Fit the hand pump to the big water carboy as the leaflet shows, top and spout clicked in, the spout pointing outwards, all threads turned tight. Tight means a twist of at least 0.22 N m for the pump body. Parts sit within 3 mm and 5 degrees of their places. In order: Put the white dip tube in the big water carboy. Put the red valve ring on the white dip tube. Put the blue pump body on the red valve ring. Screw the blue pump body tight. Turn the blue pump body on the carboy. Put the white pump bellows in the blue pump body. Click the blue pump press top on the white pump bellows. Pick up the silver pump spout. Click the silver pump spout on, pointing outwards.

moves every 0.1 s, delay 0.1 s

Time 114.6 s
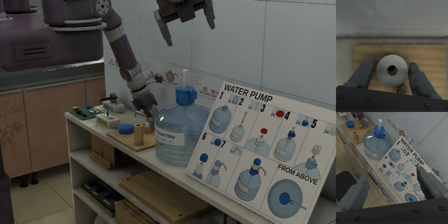C518 R513536504521573565593465509094e472432477 L489639641538591518545499411067e440527606

hold
L499499500
hold
L499499500500500500497
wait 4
L500499499
hold
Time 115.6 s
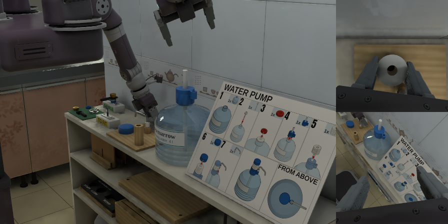C518 R513536504521573565593465509094e472432477 L489638641538591518545499411052e441527606

hold
hold
L500486498
L501471496500501500500
L504459489500505500500
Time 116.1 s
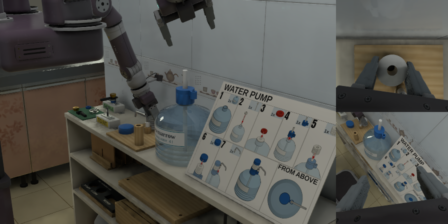C518 R513536505521573565593465509094e472432477 L489633641538591518544499410052e441521605

L507455480500508500500
L509452474500511500500
L510453470500513500500
L511454467499515500500
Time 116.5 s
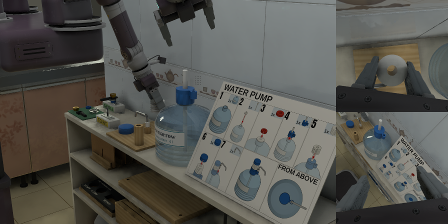C518 R513536504521573565593465509094e472432477 L492616633540591514533500406052e441507602

L512455466499516500500
L512456465499517500500
L512457464499518500500
L512457463499518500500
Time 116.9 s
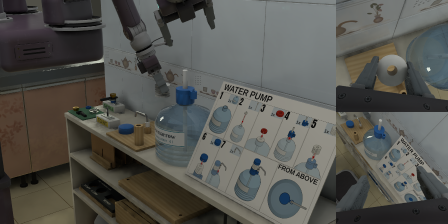C518 R513536504521573565593465509094e472432477 L498596617542591503508500400052e444485595

L512457463499517500500
L512458463499516501500
L512459462499515501500
L511461463499513500500
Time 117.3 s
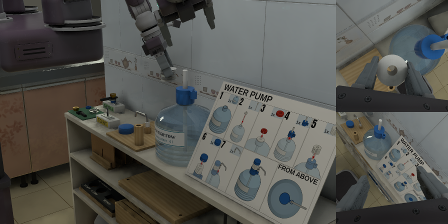C518 R513536504521573565593465509094e472432477 L503581603541591495487500401052e445472590

L511463465499512500500
L509468471499509500500
L506477478499506500500
L503487488
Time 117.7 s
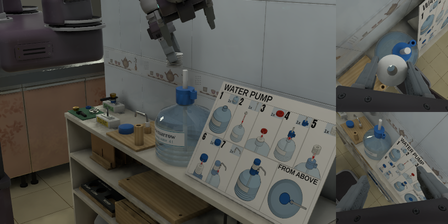C518 R513536504521573565593465509094e472432477 L508567590540591489473500404052e446460582

hold
hold
hold
hold
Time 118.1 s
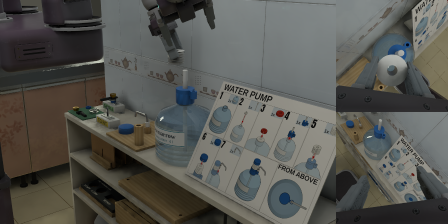C518 R513536504521573565593465509094e472432477 L508565588540591487472499404052e446457581

hold
L498499500
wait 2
L504501494
L510502488
L513503485
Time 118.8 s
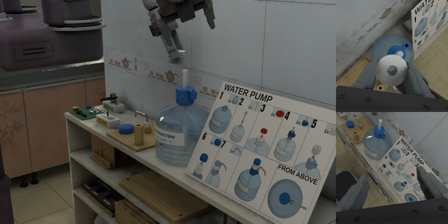C518 R513536504521573565593465509094e472432477 L510565587540591487472499404052e447458580

L513502485
L510501488
L506500493
L502502497
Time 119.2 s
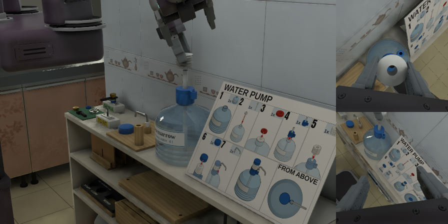C518 R513536504521573565593465509094e472432477 L515567581540591487472499404052e451459577

L500503499
L499504500
L498504500
L498504500
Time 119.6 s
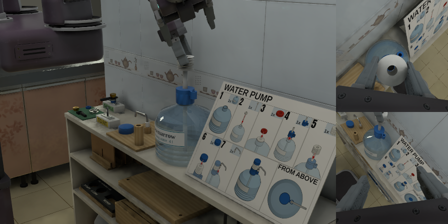C518 R513536504521573565593465509094e472432477 L516568581540591487472499404052e452461577

L498504500
hold
hold
L499499500
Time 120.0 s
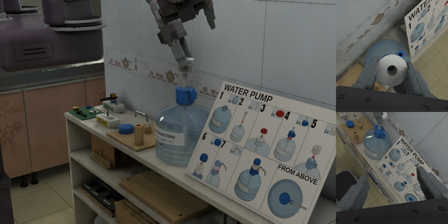C518 R513536504521573565593465509094e472432477 L516570581540591487472499404052e452462577

hold
L499500500
L498506500
L498513500
L498517500
L499517500
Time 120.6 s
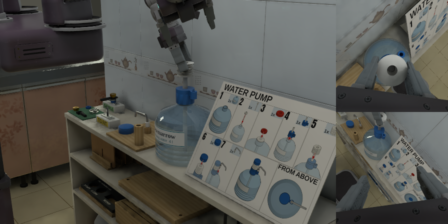C518 R513536504521573565593465509094e472432477 L516574581540591487472499404052e453465577

L499517500
L498517500
L498514500
L498510500
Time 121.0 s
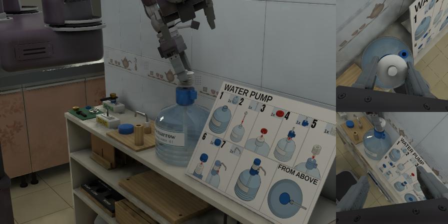C518 R513536504521573565593465509094e472432477 L516582581540591487472499404052e455471578

hold
L498501500
hold
hold
L499499500
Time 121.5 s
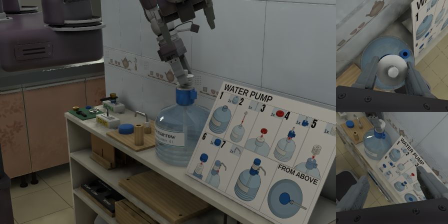C518 R513536504521573565593465509094e472432477 L516583581540591487472499404052e455474578

hold
hold
hold
L498499500500500500519
hold
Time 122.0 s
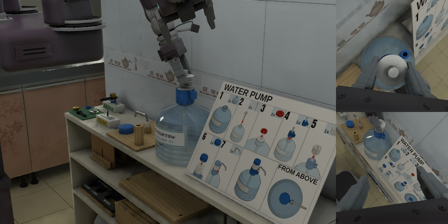C518 R513536504521573565593465509094e472432477 L516583581540591487472499404053e455474578

hold
hold
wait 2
L495490502
L490482504
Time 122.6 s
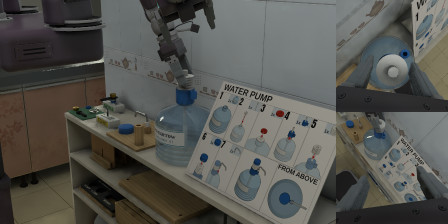C518 R513536504521573565593465509094e472432477 L515583581540591487472499404071e455474578

L483481507
L478487511500499499500
L472496516500498499500
L466505520500498499500
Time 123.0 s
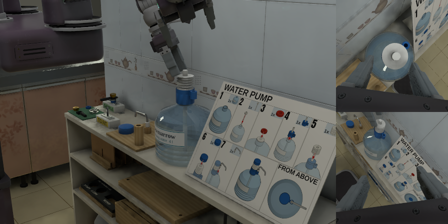C518 R513536504521573565593465509094e472432477 L509576584541590488473500404071e449467579

L462515523499497499500
L460521525499496498500
L460526526500496498500
L462528525500496498500
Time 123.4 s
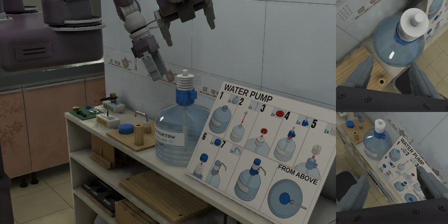C518 R513536504521573565593465509094e472432477 L493583594544589489477499403071e438471584

L463530525500495498500e484524519
Re501500500 L465531525500495498500e488524522
L467533526500495498500e490525526
Re500501501 L467534526500495498500e489528528
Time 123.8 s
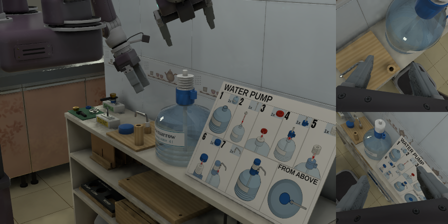C518 R513536504521573565593465509094e472432477 L476598607548587491484499401071e429484594

Re501500500 L468534526500495498500e489529530
Re502499500 L470535527500495498500e487532530
L472536529500495498500
L474536529501496498500
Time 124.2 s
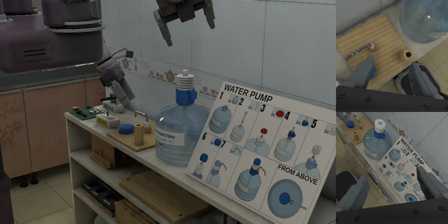C518 R513536504521573565593465509094e472432477 L465612616551586493490498401071e425494604

L478534528501497498500
L485530527501497499500
L494522525
L502513520500498500500
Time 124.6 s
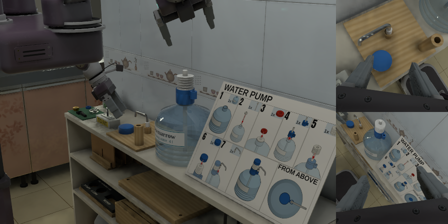C518 R513536504521573565593465509094e472432477 L457625628553584496494499400071e418509613

L504506511
hold
L500499500501500500500
hold
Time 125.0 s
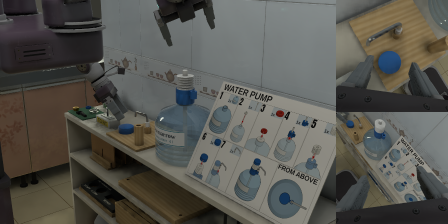C518 R513536504521573565593465509094e472432477 L458628632553584496495499400071e418513615

hold
hold
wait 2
L500500499
hold
